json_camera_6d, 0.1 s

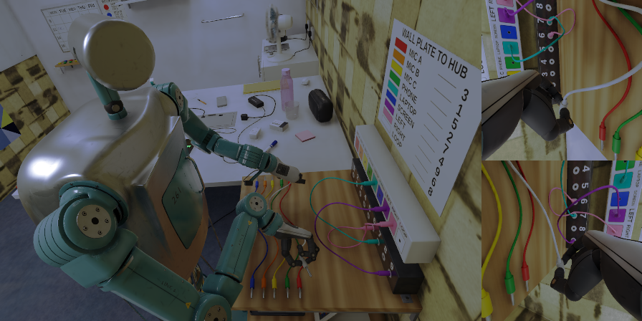R 176 289 755, 26 96 -7, 96 -25 16, 2, tips 18 35 106, 18 58 108, 6 44 63. L 197 65 1016, 42 20 89, -85 -25 46, 3, tips 18 -33 107, 19 -57 108, 6 -45 63. Base. Camera 778, -15 -78 -60
{"right": {"position": [0.176, 0.289, 0.755], "rotation": [-0.134, 0.112, 0.985, 0.956, -0.246, 0.158], "gripper": 0.002, "thumb": [0.018, 0.035, 0.106], "index": [0.018, 0.058, 0.108], "middle": [0.006, 0.044, 0.063]}, "left": {"position": [0.197, 0.065, 1.016], "rotation": [-0.309, 0.949, -0.063, -0.854, -0.248, 0.457], "gripper": 0.003, "thumb": [0.018, -0.033, 0.107], "index": [0.019, -0.057, 0.108], "middle": [0.006, -0.045, 0.063]}, "base": [0.000, 0.000, 0.000]}

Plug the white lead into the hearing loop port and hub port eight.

{"right": {"position": [0.179, 0.258, 0.726], "rotation": [-0.269, 0.158, 0.950, 0.890, -0.337, 0.308], "gripper": 0.000, "thumb": [0.018, 0.042, 0.102], "index": [0.020, 0.051, 0.103], "middle": [0.006, 0.045, 0.063]}, "left": {"position": [0.197, 0.066, 0.959], "rotation": [-0.429, 0.903, 0.015, -0.746, -0.364, 0.557], "gripper": 0.000, "thumb": [0.018, -0.039, 0.103], "index": [0.020, -0.048, 0.103], "middle": [0.006, -0.045, 0.062]}, "base": [0.000, 0.000, 0.000]}
